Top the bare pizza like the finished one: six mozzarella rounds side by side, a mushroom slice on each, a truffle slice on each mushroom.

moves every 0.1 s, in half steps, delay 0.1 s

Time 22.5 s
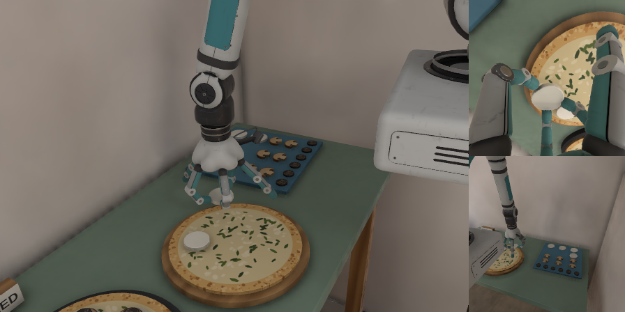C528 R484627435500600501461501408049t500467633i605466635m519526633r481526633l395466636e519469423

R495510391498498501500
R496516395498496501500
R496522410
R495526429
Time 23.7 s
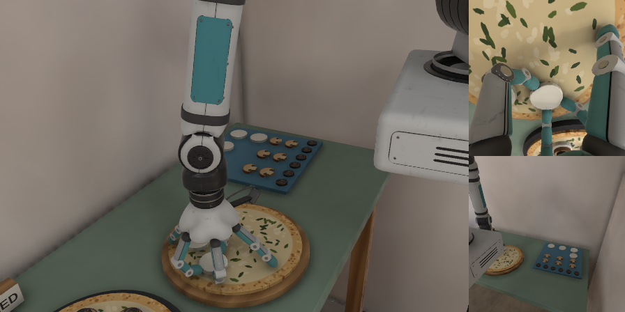C528 R481639398500600500464500407049t500467633i606465635m519526633r481526633l394466635e510478399

R504496501l501500500
R504492501t500501502i501500499m500500501r501500501l499499499
R502486501t500497507i504499496m502504506r498503506l495498496
R502480501t500494508i507498494m504506508r496506508l493498494
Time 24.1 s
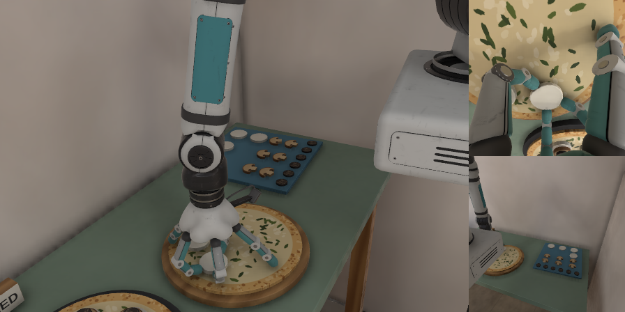C528 R482638398500600500464500407049t500467634i606466635m519526633r481526634l394466635e510478399

R502470506500504500500t500495505m504506507
R501460512500510500500m502503503r498503503l498499498
R499452534500514500500l496498496
R499452556500516500500l496499496
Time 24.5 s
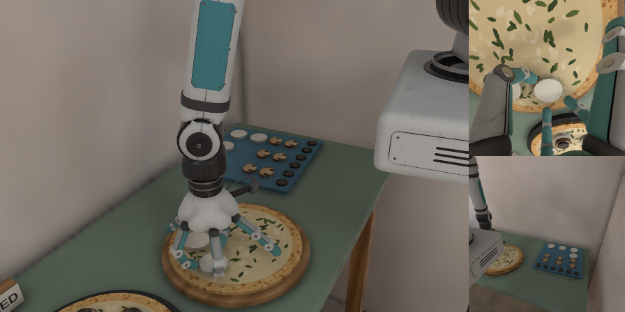C528 R481632399500600500460500408063t500461642i613464629m523532642r477532641l390465632e513473400

R497460580500516500500l499500499
R496468597500518500500t500499500
R494476604500518500500l498499498
R496484605502516499500
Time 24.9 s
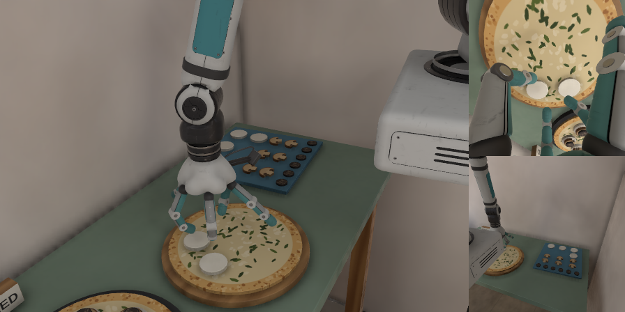C528 R480624415500600500449500414063t500461642i613463629m523532642r477532642l389464631e519467410

R496488605502516499500l498499498
R494490605500516500500
R496494605500516500500
R496496605502516499500
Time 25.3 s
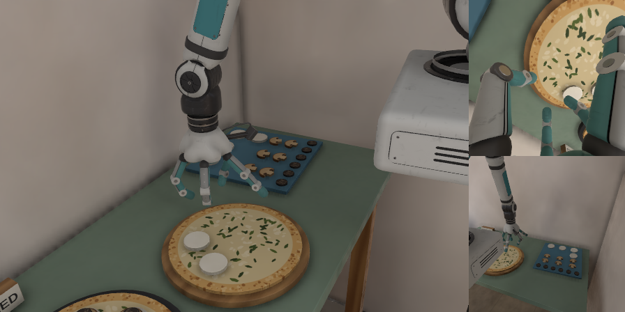C528 R479621438500600499439499421064t500460642i613463629m523532642r477532642l387463629e522467424

R496498605502518501500
R496498605502518501500
R496500605500516500500
R494502605500516500500
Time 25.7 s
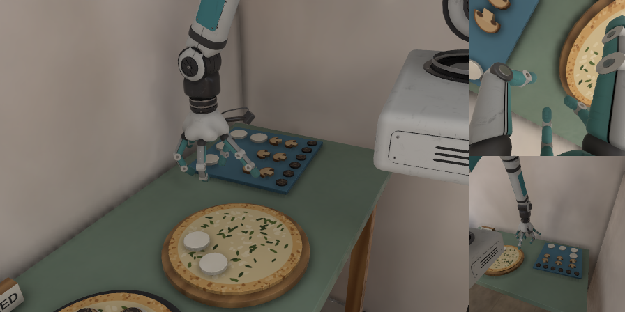C528 R477621462500600500429500430064t500460642i613463629m523532642r477532642l387463629e524471436

R494504605502516499500
R496506605502516499500
R495510603502518501500
R494516599501518502500
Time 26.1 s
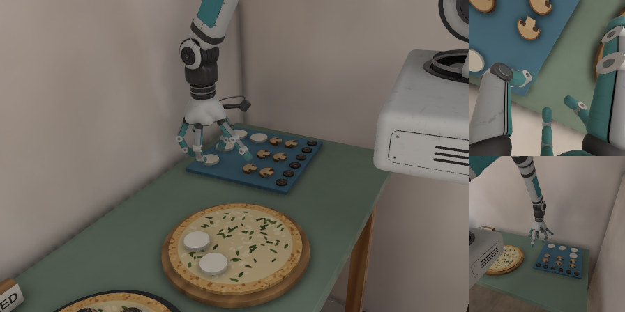C528 R476622485500600500421500439064t500460642i613463629m523532642r477532642l387463629e525479447

R497522586500516500500
R498528569502516499500
R498530544502514501500
R500526521502510501500
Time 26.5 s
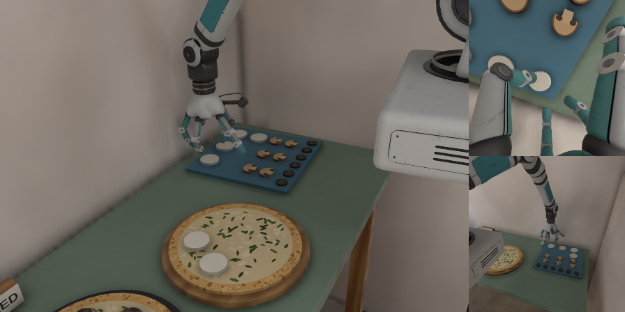C528 R474627504500600499414500450064t500460642i613463629m523532642r477532642l387463629e526490456

R500518508500506500500
R501510502500504500500
hold
hold
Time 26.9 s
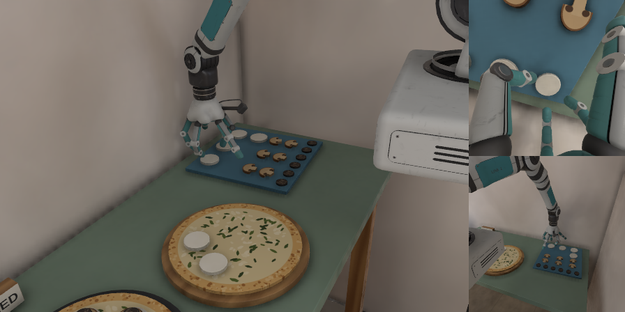C528 R474632507500600500411500455064t500460642i613463629m523532642r477532642l387463629e525495459

hold
R503514497
R503530495
R501532496
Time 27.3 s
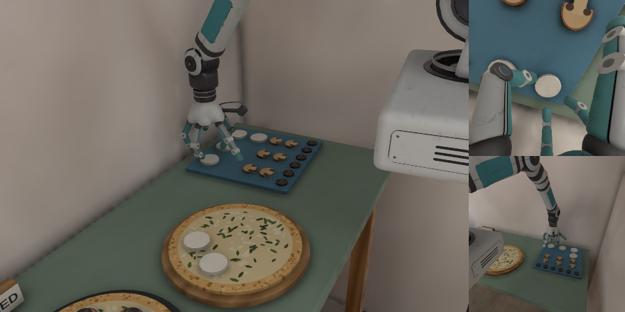C528 R474634507500600500411500455064t500460642i613463629m523532642r477532642l387463629e525496459

R501522498
R502516499
R502510499
R502506499
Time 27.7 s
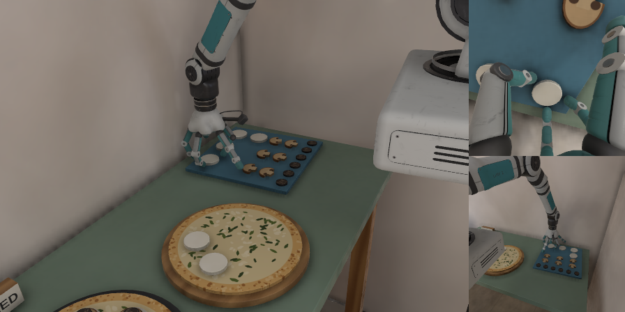C528 R474639507500600500411500455064t500460642i613463629m523532642r477532642l387463629e524501459

hold
hold
R502510499t500504495m498497496r502497496
R502518499t500505494m496494492r504494492
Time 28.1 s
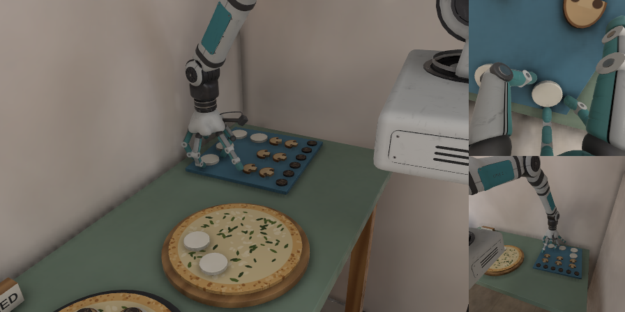C528 R474640507500600500411500455063t500461641i613463629m523532641r477532641l387463629e524501460

R503516497m497496494r503496494
R503512497t500503497m497496495r503496495
Rm497497498r502497498
hold
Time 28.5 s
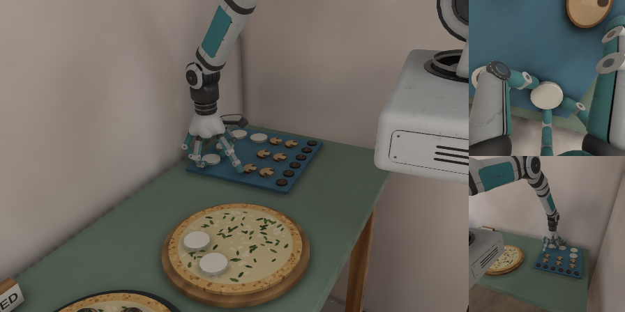C528 R474642507501600500411501455050t500466634i613463629m519526634r481526634l387463629e523503460

R501502498t500502499
Rt500504499
R501500498t500501501i499500501m500500499r501500499l501500501
R501498498t500502500i497501503m499499499r501499499l502501502
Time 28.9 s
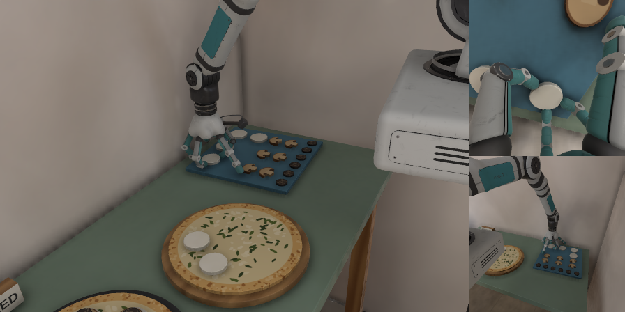C528 R474642507500600500411500455049t500467633i613463629m519526633r481525633l387463629e523503460

R502496499i495501504l503501503
R502494499l503501503
R502490499i497501503
R502486499i498501502
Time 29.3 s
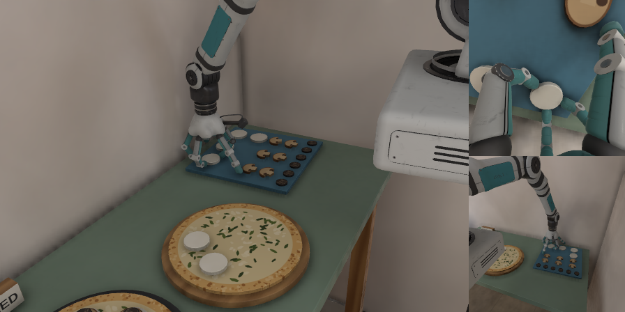C528 R474642507500600500411500455049t500467634i608465633m519526633r481526633l390464632e523503460

R502480499i497501502l501500501
R502476499i499500500
R502474499i499500501
R502472499
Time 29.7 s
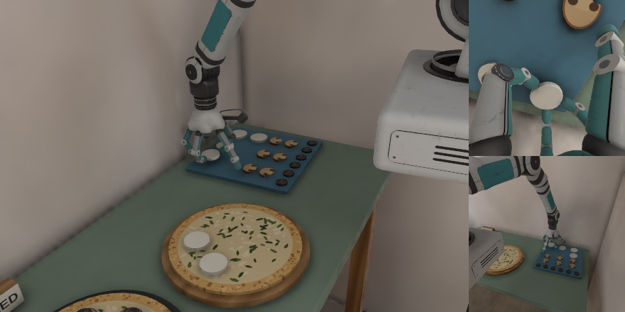C528 R474637507500600500411500455049t500467634i606465635m519526633r481526633l391464633e524500459

R501482498
Ri500500499
Ri502500498
R502498499i501500499
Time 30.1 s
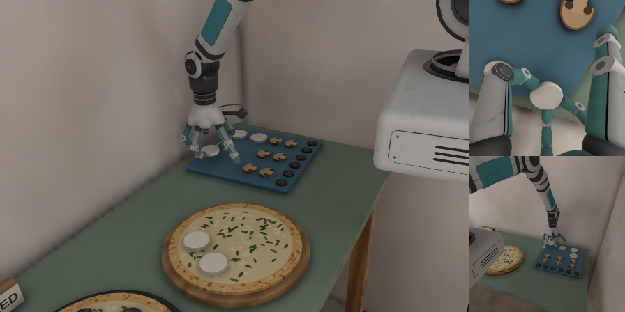C528 R474635507500600500411500455049t500467634i605465635m519526633r481526633l391464633e525497459

R504496499i500500501
R505486495500496500500
R507478488500492500500
R515474471500490500500i500500499
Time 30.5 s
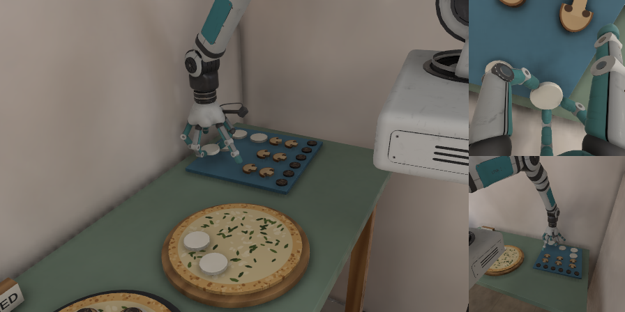C528 R474633506500600500412500453049t500467634i606465635m519526633r481526633l391464633e525496458

R524474454500488500500i501500499
R532478435500486500500i500500499
R538484419500486500500
R541488408500486500500i499500501
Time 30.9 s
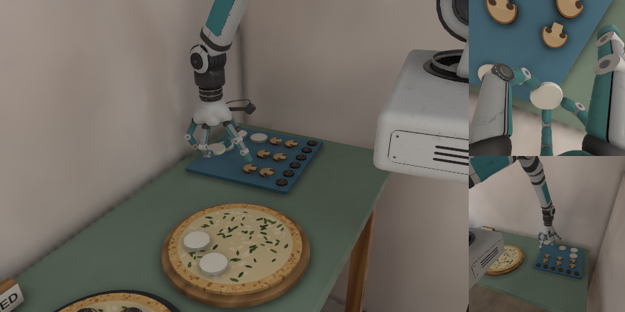C528 R480628494500600500417500445049t500467634i606466635m519526633r481526633l391464633e526486454

R544490403500484500500
R545494400500484500500
R544496398498486501500
R542498399498486499500
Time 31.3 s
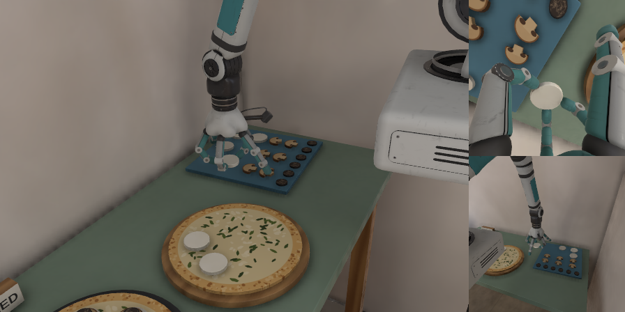C528 R489627473500600501423500436049t500467634i605466635m519526633r481526633l391464633e527475445

R543498401499486498500
R542500399500486500500
R542502399498486501500
R541504399498486501500
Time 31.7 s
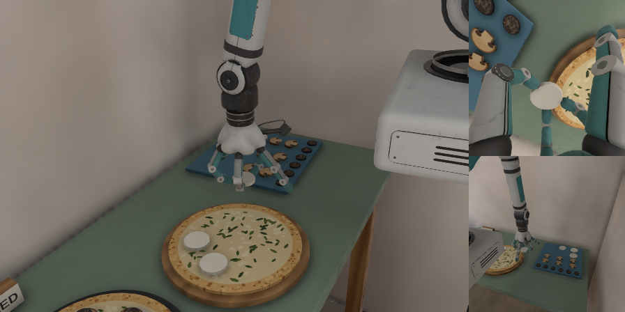C528 R499627448500600500432500427049t500467634i605466636m519526633r481526633l391464633e526467433

R539508400500486500500
R539512400500486500500
R537516402498486501500
R533522416498486499500
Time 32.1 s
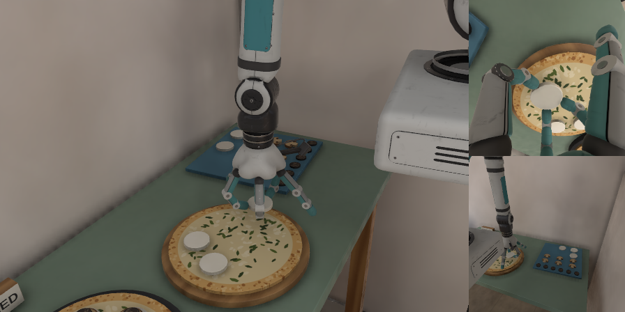C528 R506629429500600501439500421049t500467634i605466636m519526633r481526633l391464633e523466424

R527526432499486498500
R519528455500488500500
R511526474500490500500
R507522488500492500500
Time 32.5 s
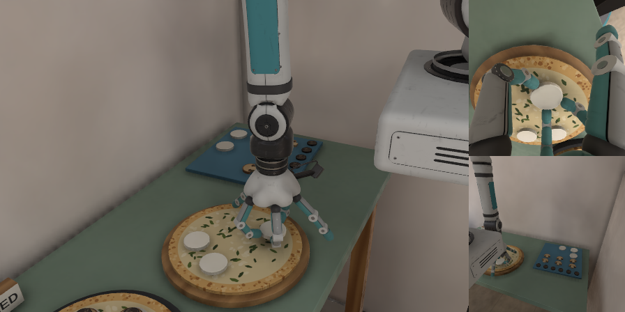C528 R511636415500600500447501415049t500467634i605466636m519526633r481526633l391464633e516470415

R503516495
R502510499498498501500
R502504501498498501500
R502500501
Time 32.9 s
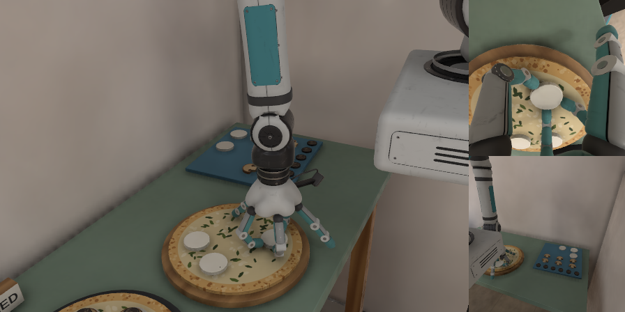C528 R511639414500600500450500414049t500467634i605466636m519526633r481526633l391464633e513474414

hold
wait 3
R503500503
hold
hold
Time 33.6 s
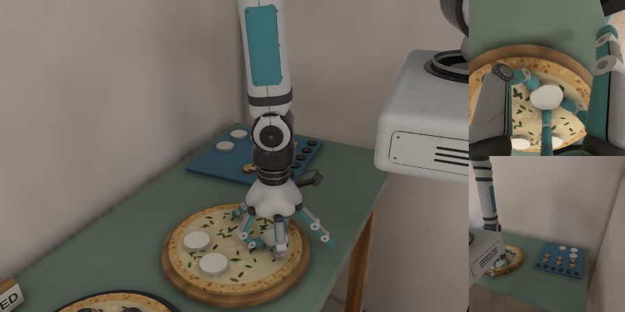C528 R511639414500600500450500413049t500467634i605466636m519526633r481526633l391464633e513475414

hold
R501496502t500501501i501500499m499499500r501499500
R501492502t500499505i504499497m501502504r499502504l498500498
R502486501t500496507i507498494m504505508r497505508l497499497
R504480501t500495505m504506507r496506507l496499496
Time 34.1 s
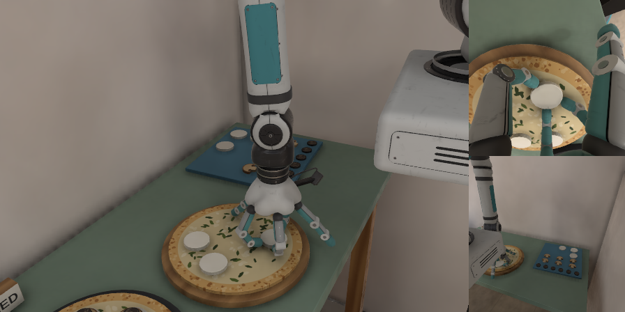C528 R511638415500600500450500413052t500466637i608465634m520527636r480527636l391465633e514474414

R503470503500504500500i504499496r497504505l496499496
R501462510500508500500
R494456531500510500500l498499498
R490452553500512500500
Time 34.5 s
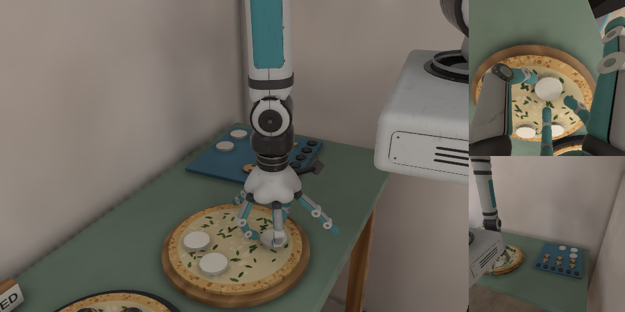C528 R511631416500600500447500415063t500461641i612464629m523532641r476532642l391465633e518468414

R485458575500512500500
R481468588500512500500t500499501l496499496
R479478597500512500500
R480482599500512500500
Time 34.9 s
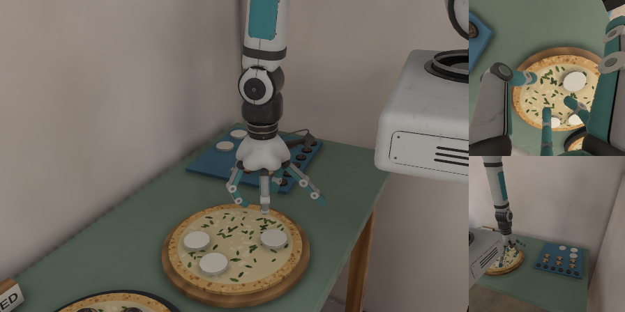C528 R507623433500600500439500421063t500461642i613463629m523532641r476532642l391464633e527462423

R480486599500514500500
R480490599502514499500
R478494600502512499500
R477496598501512502500
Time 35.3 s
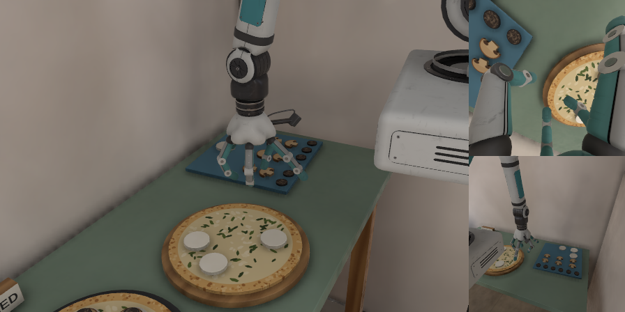C528 R502621455500600500431500427064t500460642i613463629m523532641r476532642l391465632e531462434

R479496597501512502500
R480496599502512499500
R477498598502514499500
R477500598502514499500
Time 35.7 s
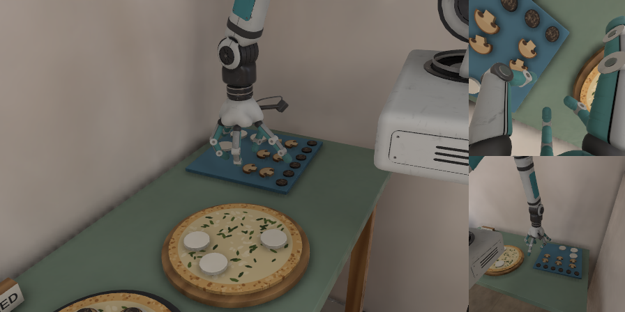C528 R496621479500600500424500435064t500460642i613463629m523532641r476532642l391465632e533469446

R477502598500512500500
R477502598501512502500
R479504597502512501500
R479508597502512499500
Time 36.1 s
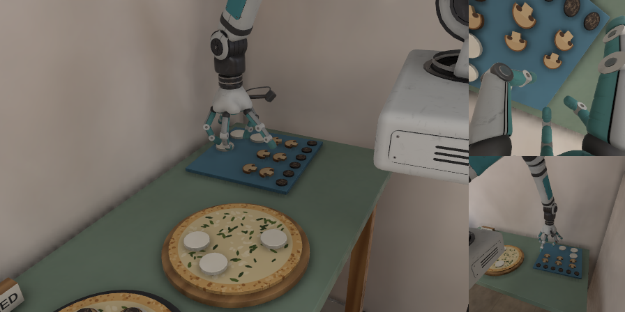C528 R491621498500600499419500442064t500460642i613463629m523532641r476532642l391465632e534476453

R479512597500514500500
R478516593501514502500
R483524580502512501500
R486528562502512499500
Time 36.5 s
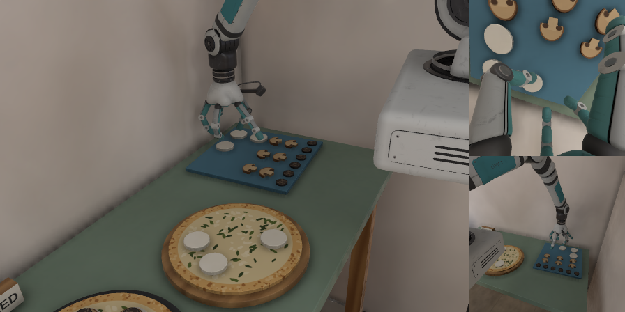C528 R486626521500600499413500451064t500460642i613463629m523532641r476532642l391465632e533492464

R492528540502510499500
R495526520502508501500
R498518507
R500508500501502502500
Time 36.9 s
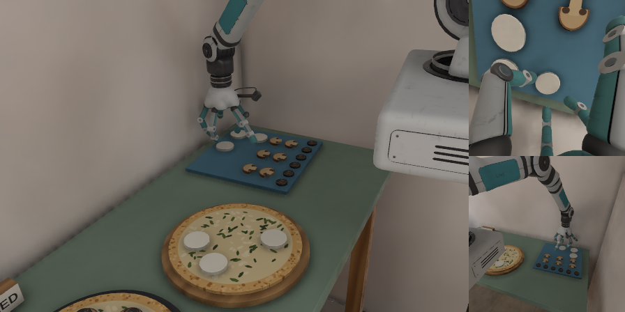C528 R484631527500600500410500456064t500460642i613463629m523532641r476532642l391465632e532500467

R502502499
hold
hold
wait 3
R501496496
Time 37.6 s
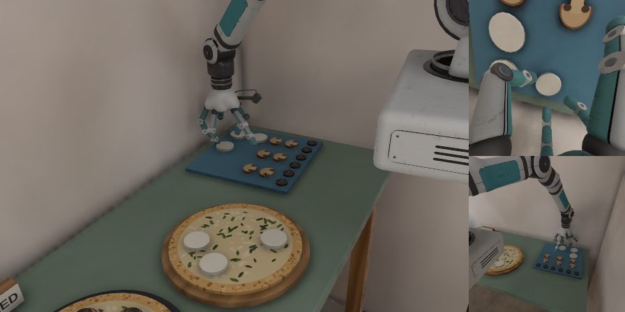C528 R484632527500600500410500457064t500460642i613463629m523532641r476532642l391465632e532502468

hold
R501498496
hold
hold
